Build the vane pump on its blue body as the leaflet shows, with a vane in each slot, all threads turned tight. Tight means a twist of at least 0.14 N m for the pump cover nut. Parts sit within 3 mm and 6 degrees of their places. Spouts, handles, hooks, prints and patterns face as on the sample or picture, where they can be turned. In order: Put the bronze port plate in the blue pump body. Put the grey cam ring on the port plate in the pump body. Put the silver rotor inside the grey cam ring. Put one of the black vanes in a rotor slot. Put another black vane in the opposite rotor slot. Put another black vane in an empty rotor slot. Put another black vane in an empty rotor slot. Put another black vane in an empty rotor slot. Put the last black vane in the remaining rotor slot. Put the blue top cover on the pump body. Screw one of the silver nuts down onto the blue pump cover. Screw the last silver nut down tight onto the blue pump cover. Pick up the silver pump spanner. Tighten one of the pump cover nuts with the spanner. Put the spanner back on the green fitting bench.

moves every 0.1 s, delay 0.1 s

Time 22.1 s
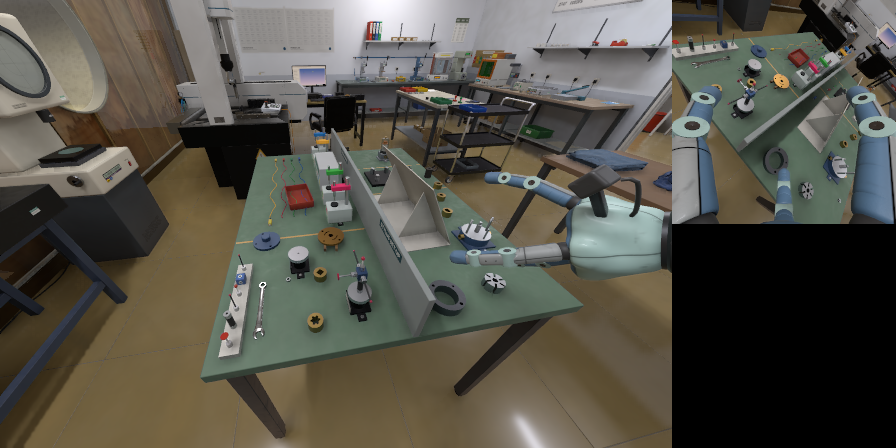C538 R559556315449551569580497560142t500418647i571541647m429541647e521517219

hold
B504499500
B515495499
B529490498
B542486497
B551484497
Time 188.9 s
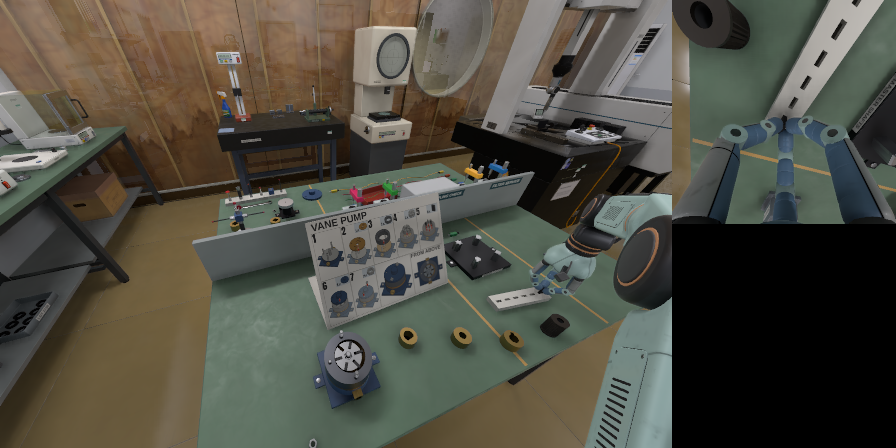C538 R649635346500600500484500599003t500490646i509506645m494506645e592545285

R496484499502498498500
R489477497506495495500
R478471495511492492500
R468467493516487489500
R459471491517483486500t500510495i495493496
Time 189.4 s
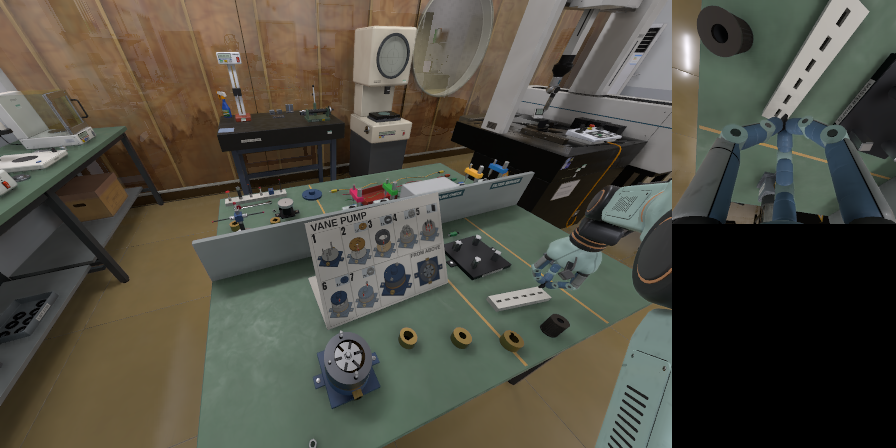C538 R642623345508599513474490596003t500490647i508506645m493505645e578529273

R451479488516480485500
R444489487512478486500
R440497487506476488500t500511494i494491495m502493498
R439501488502475490500t500512493i492490494m503492497
R439501487499475492500t501513493
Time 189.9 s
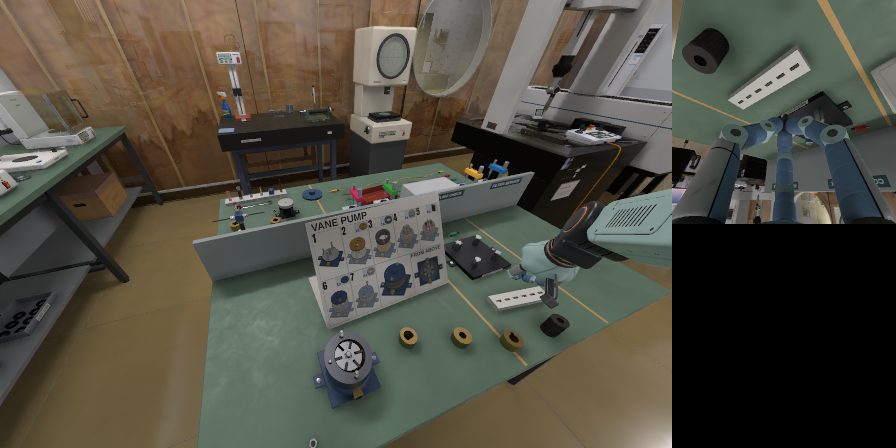C538 R613615340521589541434482573003t500490647i509506645m493505645e556515250

R439499485497475493500t501512494
R440498484497476495500
R440498482496476496500t501512493m503492497
R442497480496476496500
R443495478497475496500
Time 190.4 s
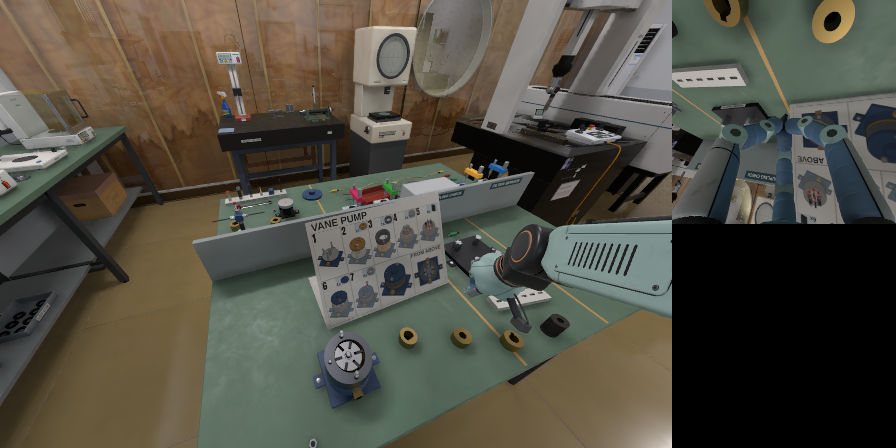C538 R580614332513588545407495536003t500490647i508505645m493504645e549512230

R442494477497475497500
R443494477496476497500
R443494477495476497500i493490494m502492497
R442494476494475496500
R442494476493475496500
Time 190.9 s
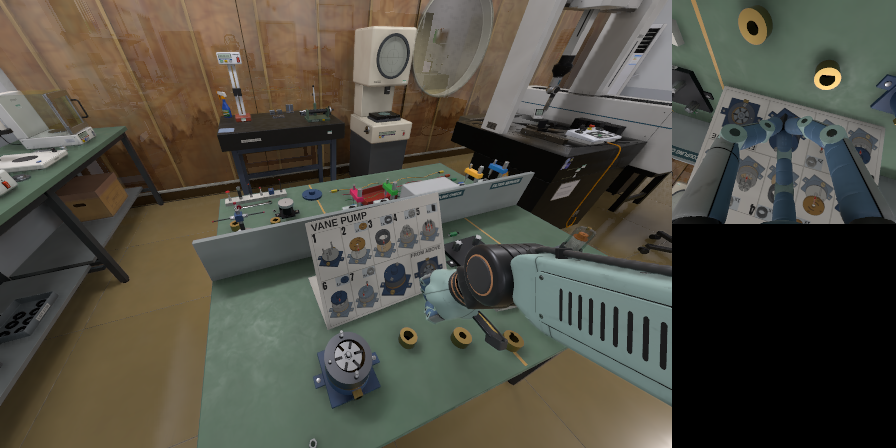C538 R547611319500591542401504490003t500489646i508505645m493504645e556512215

R442496477491476495500t501513493m501493498
R441498478488475494500
R445501480485477493500
R452504482484480493500
R460507485484483494500
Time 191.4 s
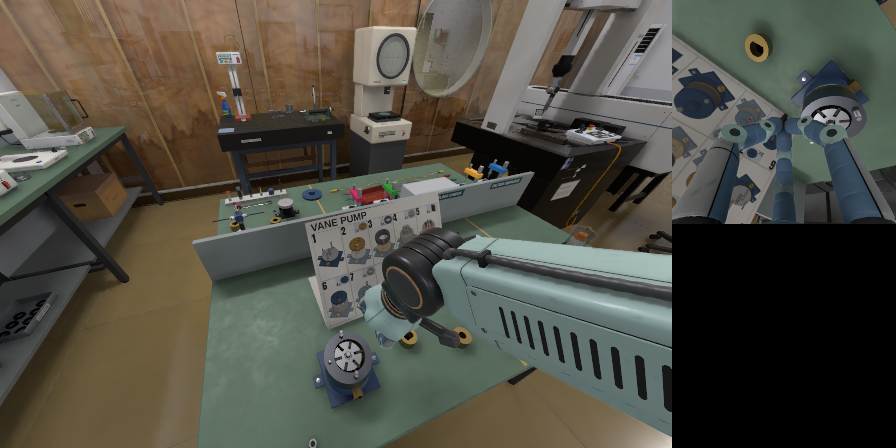C538 R517610306496598522416509446003t500489646i508505645m493504645e562512228

R468508488486486495500t501513493i494490494
R476507491489489496500
R484505494492493498500t501512494i495491496m500495499
R491504497495496499500t501510495i497493497m499496499
hold
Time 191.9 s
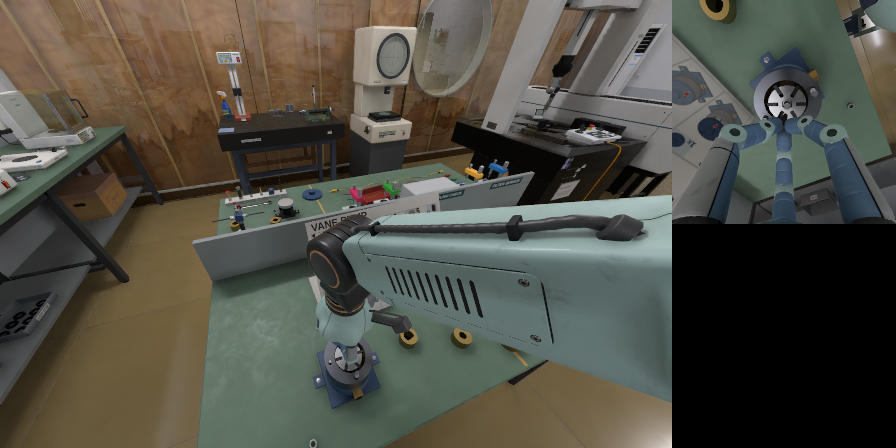C538 R503614300502600501430502429003t500489647i509505645m493504645e554513240

Rt501511494
hold
hold
R499503501502496499500
R499506503504492498500
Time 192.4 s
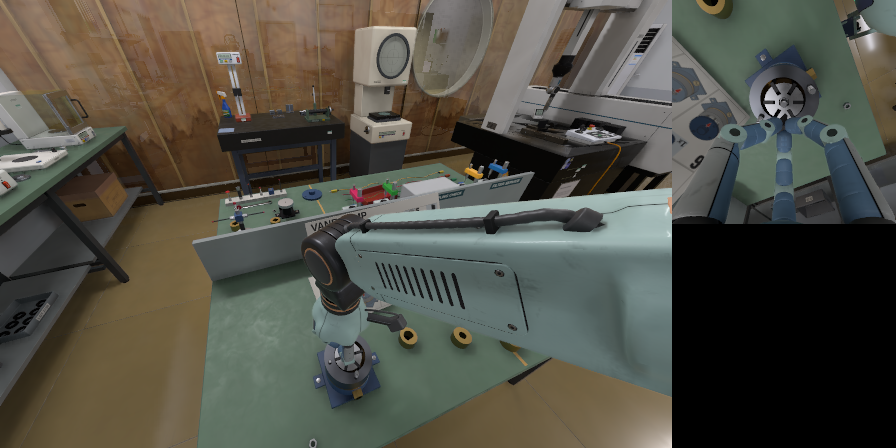C538 R503614300502600501431502428004t500489646i509505645m493505645e554513241

R499508504504490497500
R500509504504490497500
R500507502503493498500
R500505500
hold
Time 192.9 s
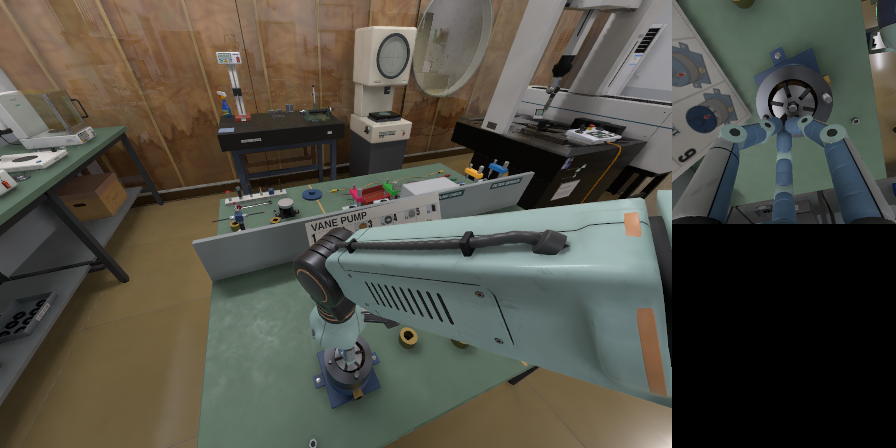C538 R502618302506600508443509418004t500489646i509505645m493505645e553513242

hold
hold
R500503500500502500500
R500506500500505500500
R499507501500506500500
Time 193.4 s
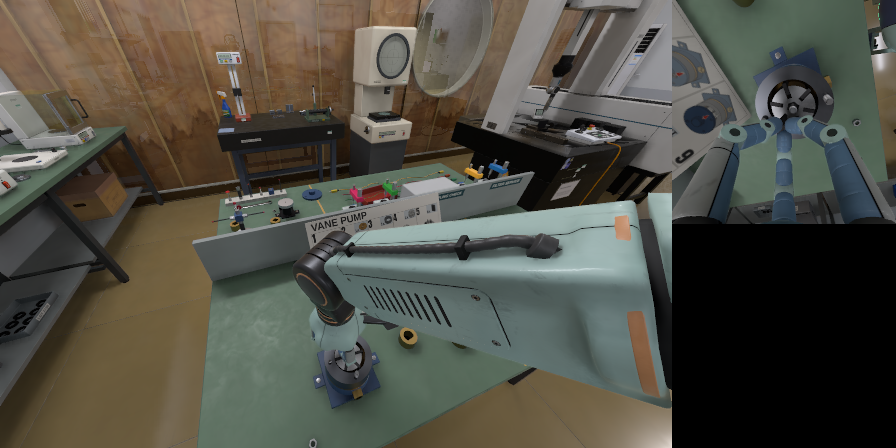C538 R502619302506600507442510419004t500489646i509505645m493505645e552513243

R499506501500505500500
R499504500501503500500
hold
R500500500
hold
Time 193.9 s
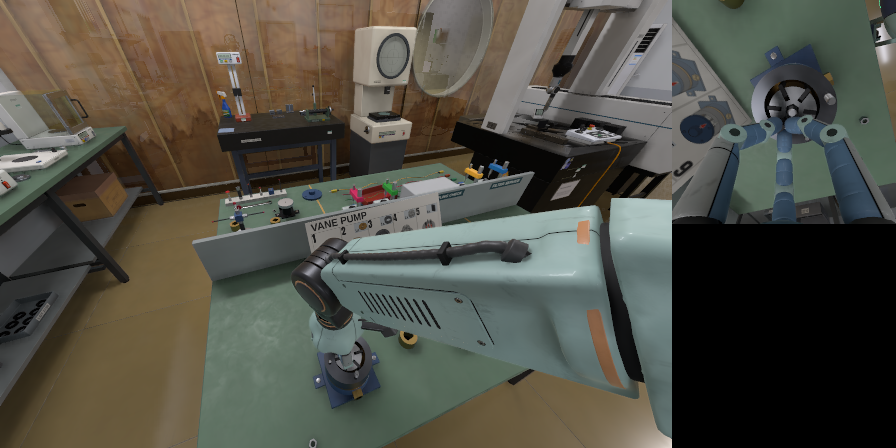C538 R502622302506599508437510423004t500489646i509505645m493505645e551514244

Rt500508496i497495497m500496499
Rt500503499i499498499m500499500
Rt500499500i501500500m499501500
Rt500497500i503501500m497501500
Rt500497499i503502500m496501500
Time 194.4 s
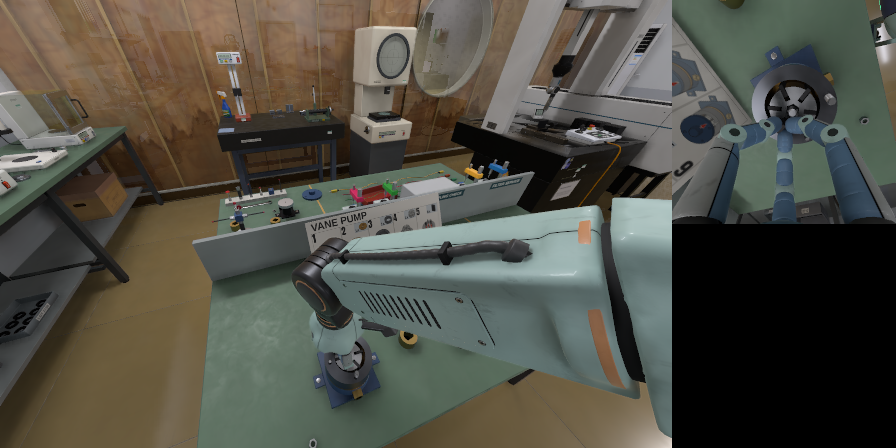C538 R502622302506599508437510423006t500488647i510506646m493506645e551514244

hold
Rt500498500m498501501
Ri501501501m497501501
Ri501501501m497501501
Rt500499500i501501501m497501501
Rm498501501
Ri501500500
hold
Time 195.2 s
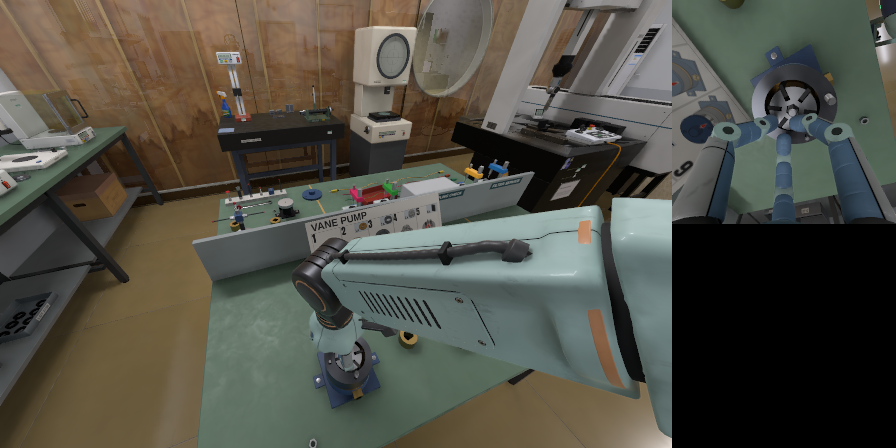C538 R502622302506599508437510423016t500484646i514508646m486508646e551514244

R500499500t500494500i506503500m494503500
R500493500t500485500i513508500m487508500
R500486500500501501500m488507500
R498476503501503502500
R495467507503507504500
R491458514506513508500
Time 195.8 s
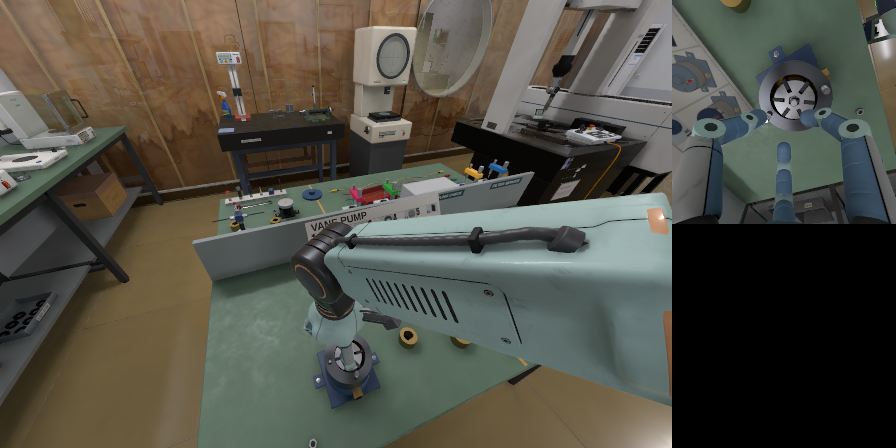C538 R501611304504599510432510427045t500469646i526515646m474515646e555513240

R487451520508520511500
R483449524508524514500
R480449527508527516500
R481451529507527517500
R481454528505526518500
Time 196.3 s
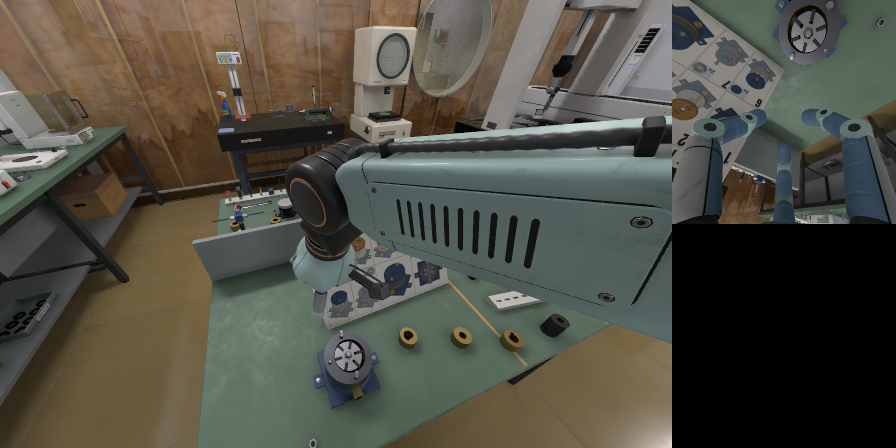C538 R491584318486595527406496465046t500469646i527516646m473515647e559512236

R484460524504522516500
R487468519503518513500
R491477514502512509500
R494487508501507505500
R497494504500503503500
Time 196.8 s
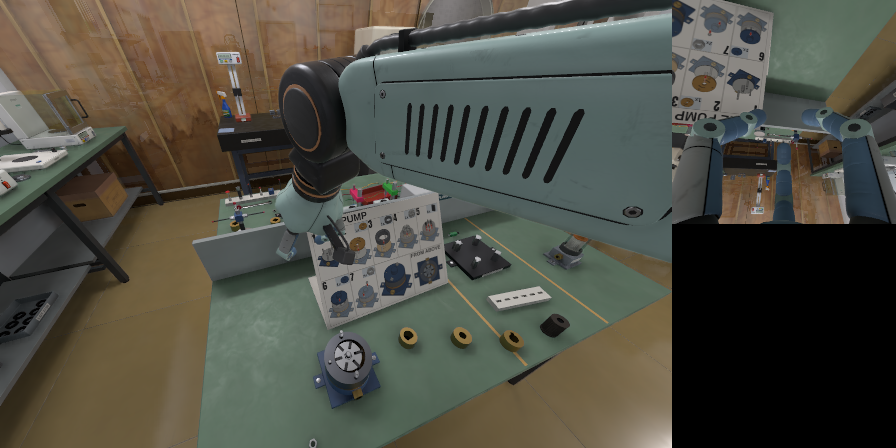C538 R485568327476590537403477494046t500469646i527516646m473515647e557513238

hold
hold
hold
B499501499
B496502495
B492505489
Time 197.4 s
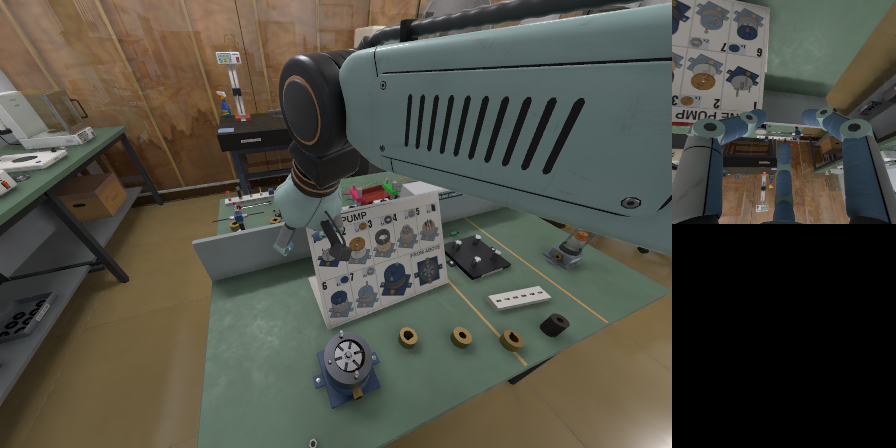C538 R485567328475590537403476494046t500469646i527516646m473515647e557513237

B488508483
B483511478
B479513473
B476516467
B472519462
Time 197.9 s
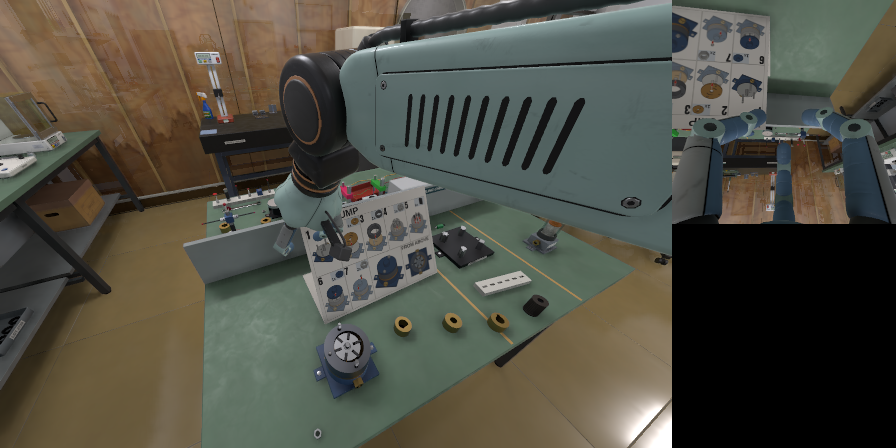C538 R484567328475590537403476494046t500469646i527516646m473515647e557513238

B468521457
B465523452
R500500499 B462526448
B459529444
B456531439
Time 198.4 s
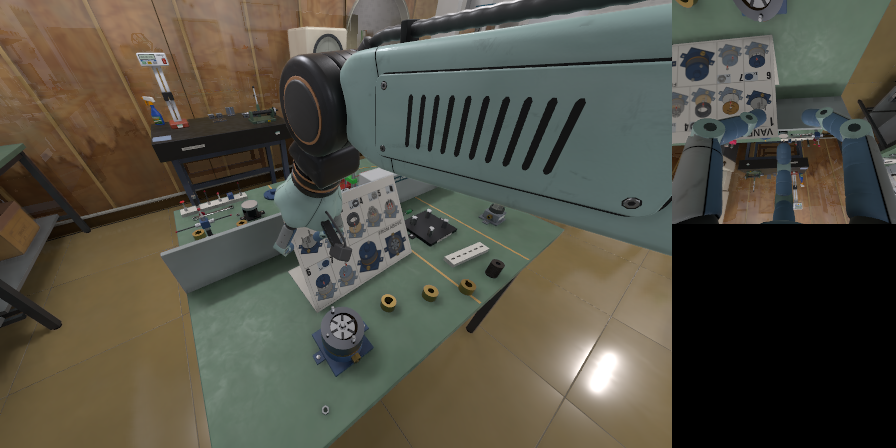C538 R484568328475590537403475494046t500469646i527516646m473515647e557513237

B454533436
B451535432
B449536428
B447538426
B446539424
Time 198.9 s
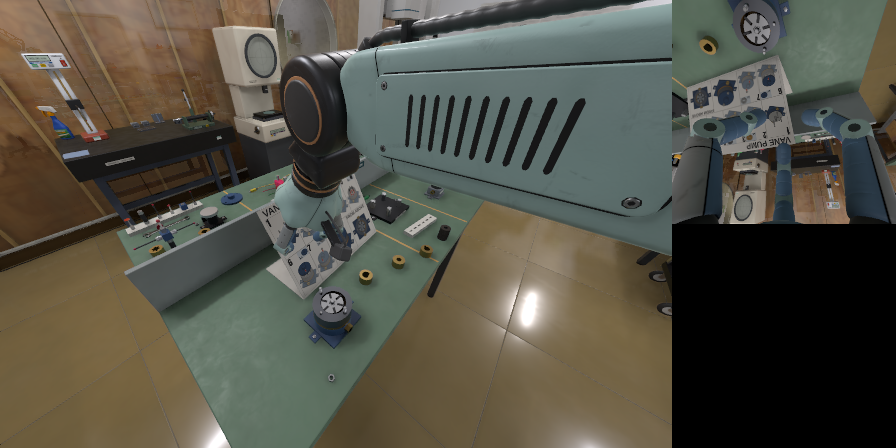C538 R485567328475590537403475494046t500469646i527516646m473515647e557513238

B443541421
B443541420
B441543418
B440544416
B440544416
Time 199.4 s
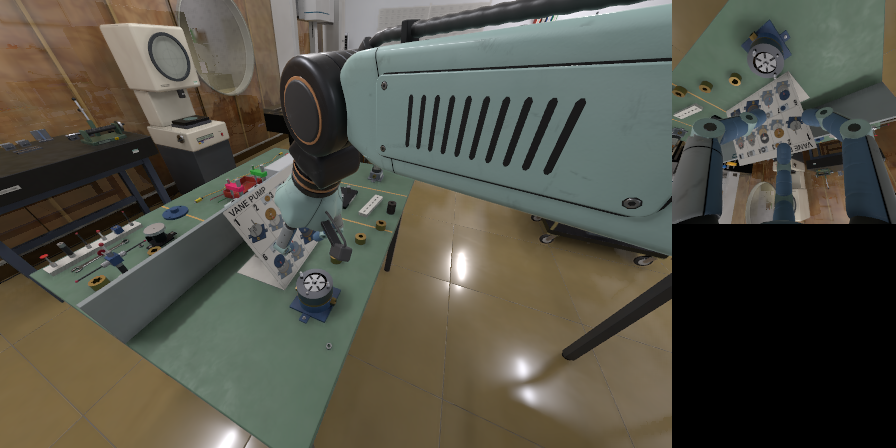C538 R484568328475590537403475494046t500469646i527516646m473515647e557513238

B441543416
B441543416
B441543418
B441543419
B442542419
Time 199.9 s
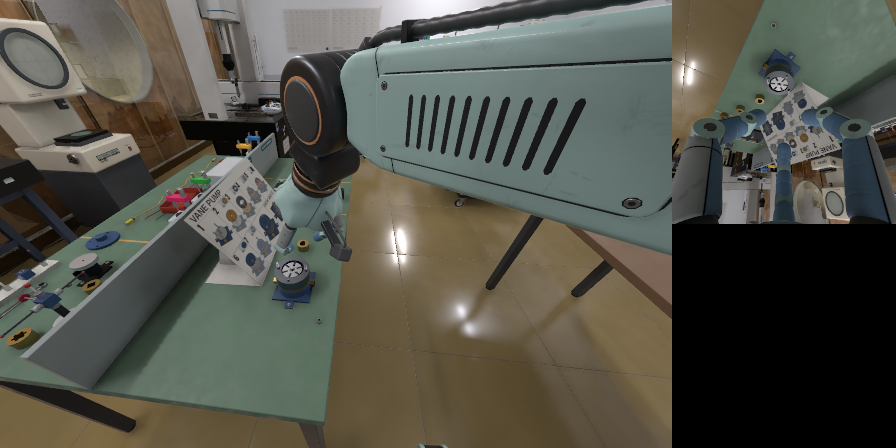C538 R484568328475590537403475494046t500469646i527516646m473515647e557513238

B443541420
B445539423
B447538426
B448537428
B450536431
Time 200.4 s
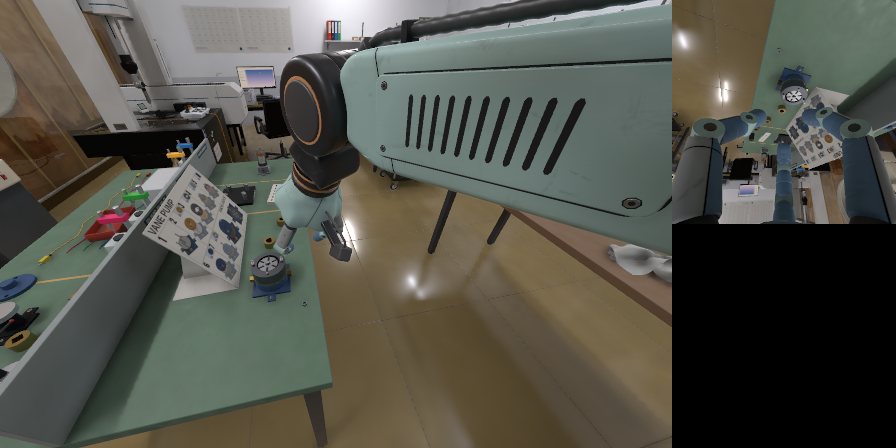C538 R485567328475590537403475494046t500469646i527516646m473515647e557513238

B453533435
B456531439
B459529443
B462526447
B464524451
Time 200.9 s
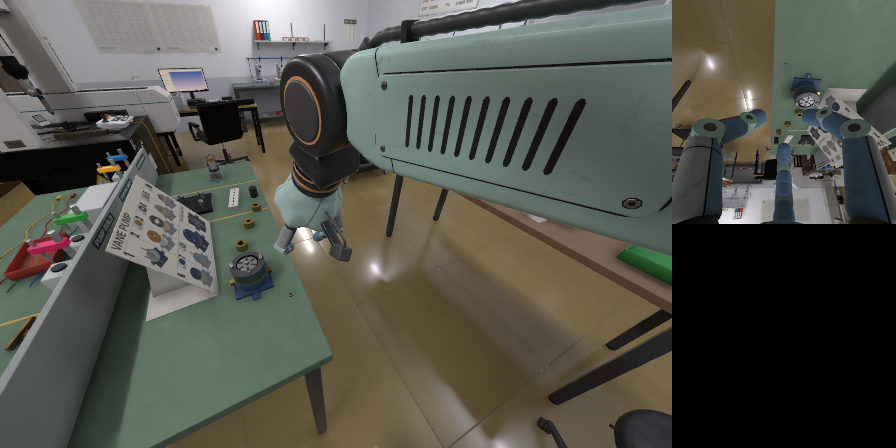C538 R485567328475590537403476494046t500469646i527516646m473515647e557513238

B467522455
B471520460
B475516466
B479514471
B483511476
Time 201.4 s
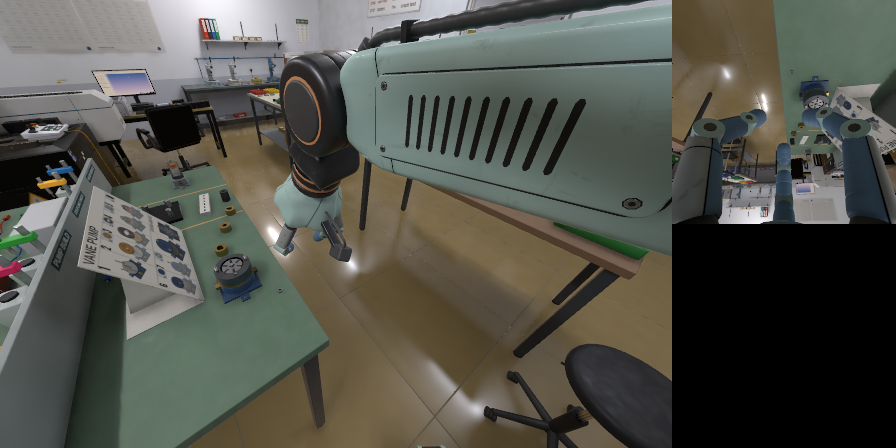C538 R485568328475590537403476494046t500469646i527516646m473515647e557513238

B487508482
B491506488
B495503494
B498501498
B500502501
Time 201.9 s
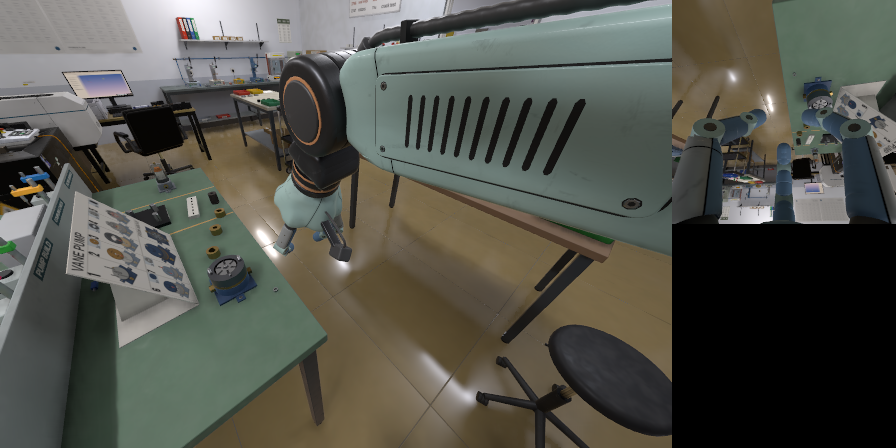C538 R485568328475590537403476494046t500469646i527516646m473515647e557513238

B501504503
B501506504
B500509504
B501511505
B501513507
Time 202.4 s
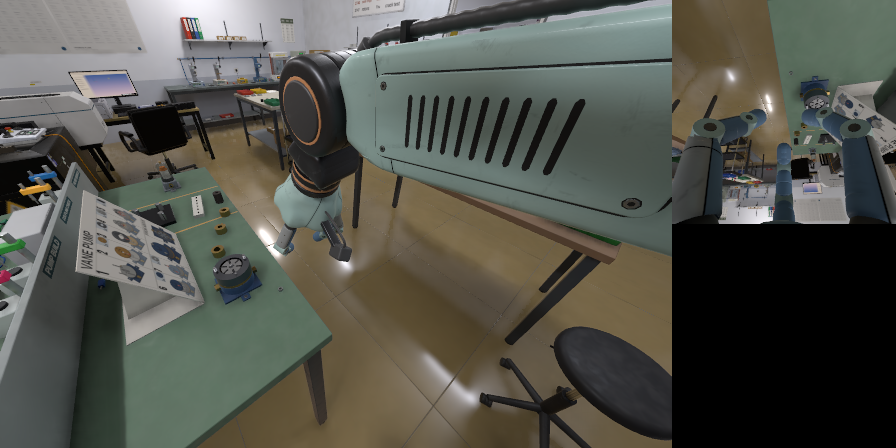C538 R485567328475590537403476494046t500469646i527516646m473515647e557513238

B501515509
B502518510
B502519510
B502521511
B502523512
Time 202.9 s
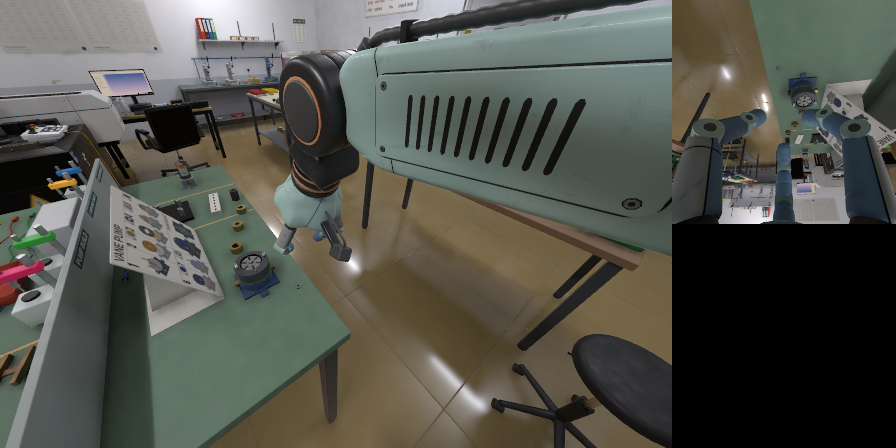C538 R485568328475590537403476494046t500469646i527516646m473515647e557513238

B503525514
B503527515
B503528516
B503530516
B503531517
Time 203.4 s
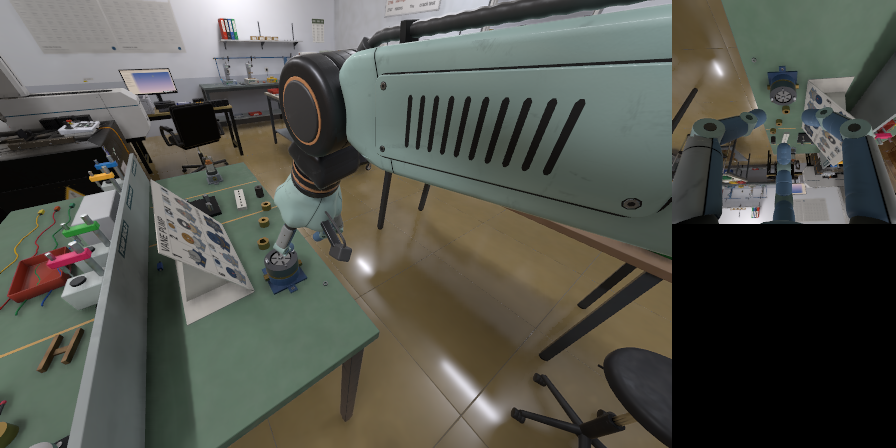C538 R484568328475590537403476494046t500469646i527516646m473515647e557513238

B503532518
B503534518
B503535519
B503536520
B503537520
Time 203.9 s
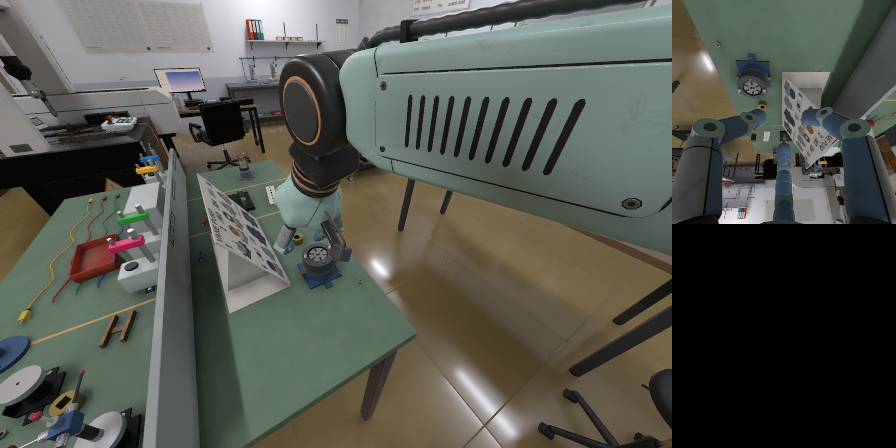C538 R485568328475590537403476494046t500469646i527516646m473515647e557513238

B503538521
B504538521
B504539521
B504539521
B503539522
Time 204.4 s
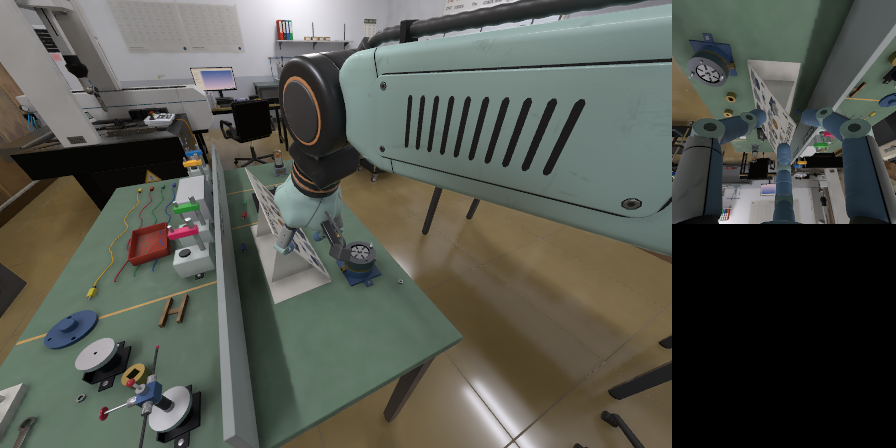C538 R485568328475590537403476494046t500469646i527516646m473515647e557513238

B503540522
B504540522
B504540522
B504540522
B503539521
